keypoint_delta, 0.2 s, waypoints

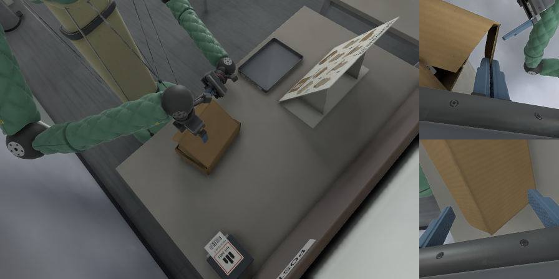R -125 728 332, 4 100 5, 73 1 -68, 110. L -95 791 484, -45 -15 -88, -57 -71 41, 2. Base. Camera 929, -8 93 37, 100 9 0

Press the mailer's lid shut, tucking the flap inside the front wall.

R526514525463493484492508506 L512512491492497506491485506 B500500500
